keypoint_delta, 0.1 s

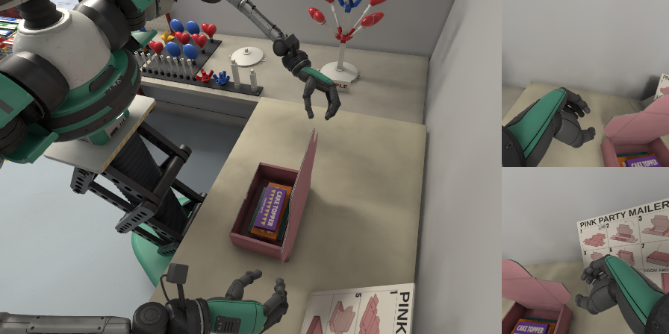R -33 580 169, 39 59 71, 88 -1 -48, 29, tips 15 25 124, 21 69 125, 4 69 125, -12 70 122, -27 71 109. L 126 582 612, -13 59 -79, -99 0 16, 29, tips 15 -25 124, 21 -68 126, 4 -69 125, -13 -70 122, -28 -72 109. Base. Camera 773, -9 79 61, 99 11 0

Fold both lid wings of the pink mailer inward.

R512500525504496502503496501t500500500i500500500m500499500r500500500l500500500 L496501475495492495504491494t500500500i500500500m500499500r500500500l500500500 B500500500
